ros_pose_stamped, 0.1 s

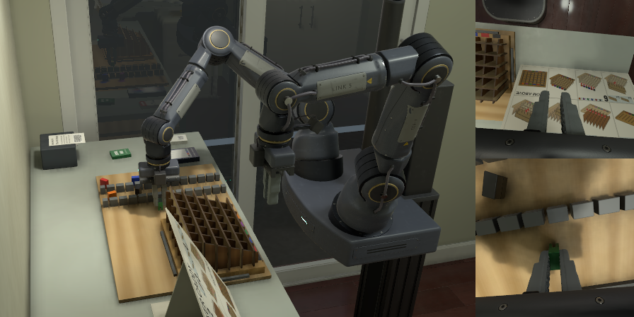R 528 -177 42, -1 0 -100, -100 9 1, 12. L 389 332 345, 0 0 -100, 1 100 0, 14. Base. Camera 780 1313 987, -27 -84 -47, -96 29 4
right_pose: {position: {x: 0.5282, y: -0.1773, z: 0.0418}, orientation: {x: 0.675, y: -0.738, z: -0.004, w: 0.000}}
right_gripper: {position: 0.0117}
left_pose: {position: {x: 0.3894, y: 0.3316, z: 0.3451}, orientation: {x: -0.003, y: -1.000, z: -0.001, w: 0.001}}
left_gripper: {position: 0.0140}
base: {forward: 0.0000, left: 0.0000, turn_left: 0.000}

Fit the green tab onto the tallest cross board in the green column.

right_pose: {position: {x: 0.5282, y: -0.1775, z: 0.0730}, orientation: {x: 0.675, y: -0.738, z: -0.003, w: -0.001}}
right_gripper: {position: 0.0000}
left_pose: {position: {x: 0.3891, y: 0.3317, z: 0.3452}, orientation: {x: -0.003, y: -1.000, z: -0.002, w: 0.001}}
base: {forward: 0.0000, left: -0.0001, turn_left: 0.000}
